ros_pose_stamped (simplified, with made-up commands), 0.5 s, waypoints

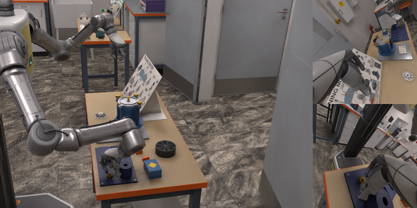R 444 -382 30, -4 4 -100, -64 76 6, 16, tips 16 28 122, 18 73 123, 7 47 80, -11 43 72. L 564 318 308, 0 1 -100, -63 78 1, 18, tips 16 -27 122, 17 -75 123, 7 -47 80, -11 -43 71. Base. Camera 335 -1644 963, 21 88 -43, 98 -22 4
right_pose: {position: {x: 0.4443, y: -0.3824, z: 0.0303}, orientation: {x: 0.342, y: -0.939, z: -0.025, w: 0.011}}
right_gripper: {position: 0.0162}
right_thumb: {thumb_x: 0.0159, thumb_y: 0.0275, thumb_z: 0.1223}
right_index: {index_x: 0.0175, index_y: 0.0732, index_z: 0.1233}
right_middle: {middle_x: 0.0071, middle_y: 0.0466, middle_z: 0.0796}
right_ring: {ring_x: -0.0110, ring_y: 0.0434, ring_z: 0.0717}
left_pose: {position: {x: 0.5635, y: 0.3177, z: 0.3081}, orientation: {x: 0.333, y: -0.943, z: -0.004, w: 0.001}}
left_gripper: {position: 0.0180}
left_thumb: {thumb_x: 0.0159, thumb_y: -0.0271, thumb_z: 0.1218}
left_index: {index_x: 0.0173, index_y: -0.0752, index_z: 0.1233}
left_middle: {middle_x: 0.0071, middle_y: -0.0475, middle_z: 0.0804}
left_ring: {ring_x: -0.0106, ring_y: -0.0433, ring_z: 0.0714}
base: {forward: 0.0000, left: 0.0000, turn_left: 0.000}

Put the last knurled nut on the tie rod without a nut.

right_pose: {position: {x: 0.4443, y: -0.3824, z: 0.0143}, orientation: {x: 0.342, y: -0.939, z: -0.024, w: 0.010}}
right_gripper: {position: 0.0128}
right_thumb: {thumb_x: 0.0164, thumb_y: 0.0310, thumb_z: 0.1222}
right_index: {index_x: 0.0180, index_y: 0.0707, index_z: 0.1233}
right_middle: {middle_x: 0.0071, middle_y: 0.0470, middle_z: 0.0793}
right_ring: {ring_x: -0.0110, ring_y: 0.0427, ring_z: 0.0712}
left_pose: {position: {x: 0.5637, y: 0.3185, z: 0.3079}, orientation: {x: 0.329, y: -0.944, z: 0.001, w: -0.001}}
left_thumb: {thumb_x: 0.0154, thumb_y: -0.0273, thumb_z: 0.1216}
left_index: {index_x: 0.0172, index_y: -0.0754, index_z: 0.1232}
left_middle: {middle_x: 0.0072, middle_y: -0.0475, middle_z: 0.0805}
left_ring: {ring_x: -0.0107, ring_y: -0.0433, ring_z: 0.0715}
base: {forward: 0.0003, left: 0.0001, turn_left: 0.001}
